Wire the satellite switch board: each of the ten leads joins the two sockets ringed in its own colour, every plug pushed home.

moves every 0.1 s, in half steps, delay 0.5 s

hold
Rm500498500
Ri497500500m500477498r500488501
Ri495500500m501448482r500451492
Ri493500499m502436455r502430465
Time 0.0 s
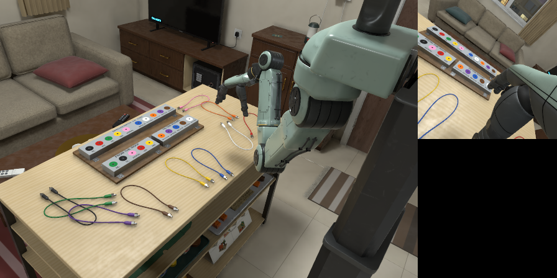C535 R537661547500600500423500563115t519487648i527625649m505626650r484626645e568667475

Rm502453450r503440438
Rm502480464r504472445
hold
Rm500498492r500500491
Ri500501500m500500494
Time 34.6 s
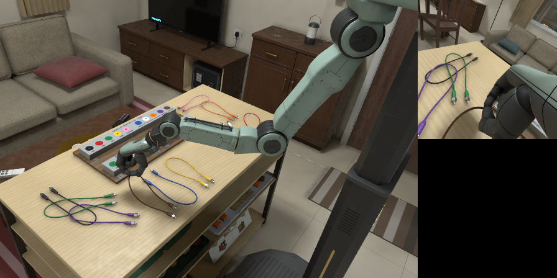C535 R447702480492598482406498533000t522545628i525562631m508553580r486550571e566651481

R553422525498536498500i499493495
R550432543498536498500
R547440561500536498500
R546452573500536496500
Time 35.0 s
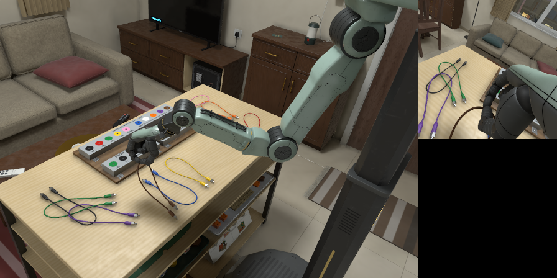C535 R458682476488598482414499552000t523545629i528561631m508554576r486551568e575654478

R546462581500536496500
R547474587500536496500
R549486591500536496500
R549494593500536496500
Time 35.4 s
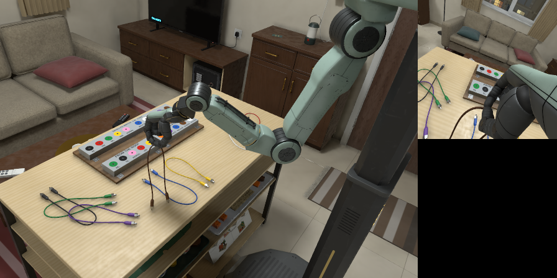C535 R470666483483597484432500573000t522545629i525561631m508554576r486552568e577655477

R549500593502536496500
R549504593502534496500
R549504593502534496500
R549506593502534496500
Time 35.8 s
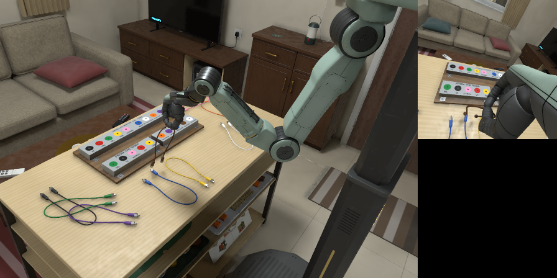C535 R480659501481597488454502589000t522545629i525561631m508554576r486552568e577655480

R549508593502534496500
R549522589502534496500
R547538583500534496500
R546550577500530496500
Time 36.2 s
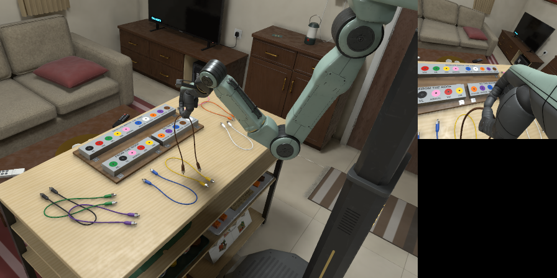C535 R491659521480598493478502598000t522545629i525561631m508554576r486552568e580656483

R546554575502526496500
R548552577504524494500
R550548579504522494500
R552546579504520496500
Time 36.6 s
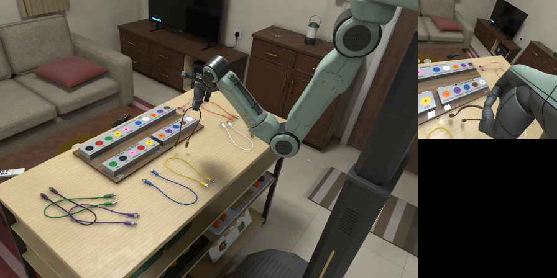C535 R501663541481598498504502600000t522545629i525561631m508554576r486552568e581656487

R552546579506516496500
R552550577506516496500
R550554575506514498500
R544562571506512498500
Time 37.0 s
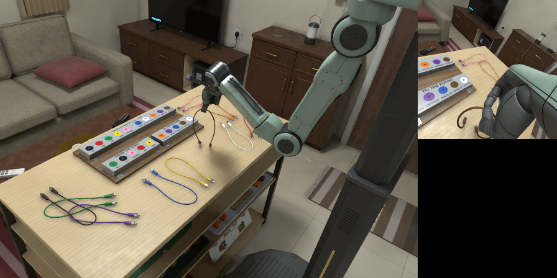C535 R512674558484599502523502597000t522545629i525561631m508554576r486552568e585656490

R540570564506510496500
R537578558504510496500
R531586550502508498500
R528588544502506500500
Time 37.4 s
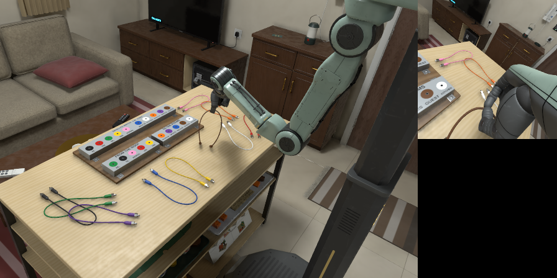C535 R523684575487599507536498593000t522545629i525561631m508554576r486552568e588657492

R526586540502504500500
R522576533
R517564525502502500500
R513550519
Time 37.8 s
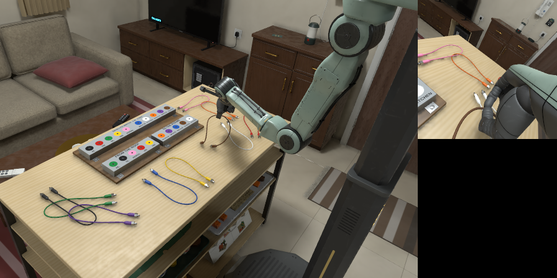C535 R532700589489599510543496590000t522545629i525561631m508554576r486552568e590657494

R511544515
R507530510
R504512504
hold
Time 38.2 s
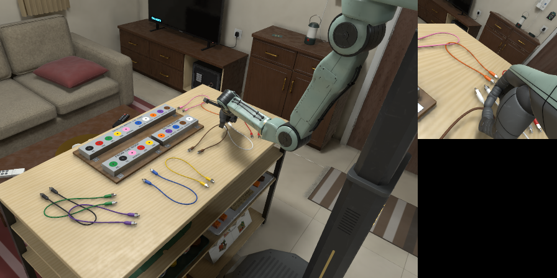C535 R537718597490599510545495589000t522545629i525561631m508554576r486552568e590656497

Rt500504498i501495497
Rt500503499i501496498m500500501r500499501
Rt500502499i500498498m500500502r500499502
R500500498t500498500i499505499m500499506r500498506
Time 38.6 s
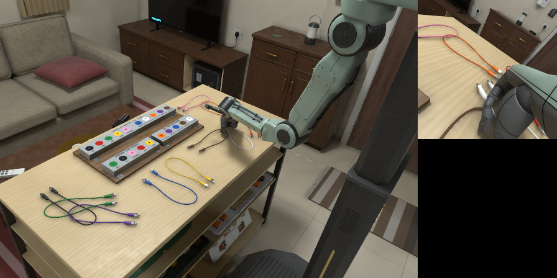C535 R539726600490599511545495589000t522545629i525561631m508554576r486552568e589656499

R500488496t500494500i499512499m500499506r500497508
R496466494500498498500t500493500i498513500m499499510r500497508
R491456489498494500500r500499506
R485462483498490502500m500500506
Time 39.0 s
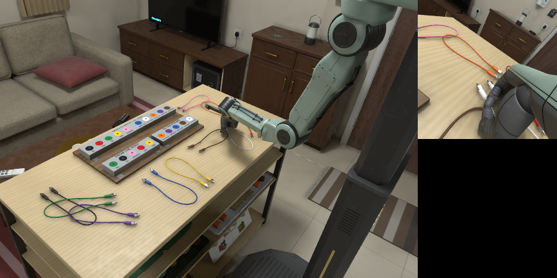C535 R539726600490599511545495589000t522544629i525561631m508554576r486551568e589656499

R479472477498484508500i500501500
R472478472497474512500
R468482466497468514500
R466482464497468516500
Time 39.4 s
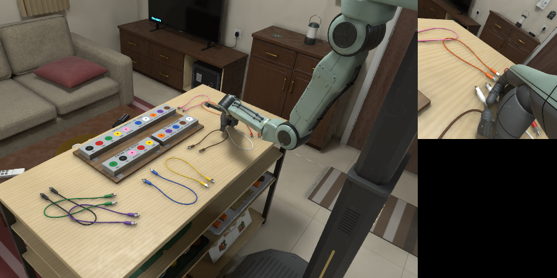C535 R539721599490599511544494589005t522539628i524573630m508552585r486548577e590656498

R466486464497468518500
R466490466497466518500
R466494466499466518500
R466498464499468518500
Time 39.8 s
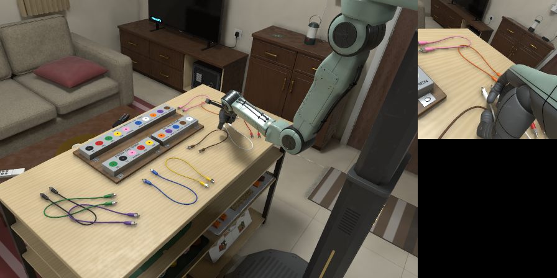C535 R533715593482598507530498595007t522538628i524575631m508552589r486548579e593657494

R466502466497468518500
R468506466497466516500
R466510466499466518500
R466514466499468518500
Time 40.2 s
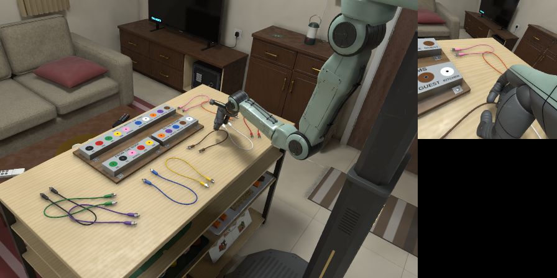C535 R525712585470595499505502600007t522538628i524575631m508553589r486548579e598658488

R466516464497468518500
R464518464497466518500
R470516470499472516500
R477512479501480512500
